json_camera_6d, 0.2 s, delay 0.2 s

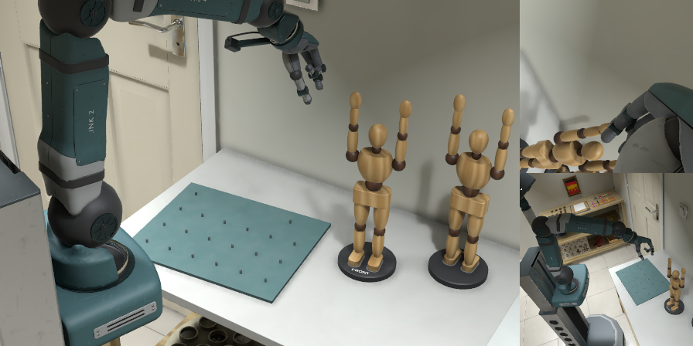R 98 -155 1612, 30 87 39, 41 -49 77, 28, tips 15 17 124, 15 77 125, 6 43 74. Camera 1194, 0 -84 -54
{"arm": {"position": [0.098, -0.155, 1.612], "rotation": [-0.860, 0.072, 0.504, 0.409, -0.491, 0.769], "gripper": 0.028, "thumb": [0.015, 0.017, 0.124], "index": [0.015, 0.077, 0.125], "middle": [0.006, 0.043, 0.074]}}

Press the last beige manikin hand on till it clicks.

{"done": true}
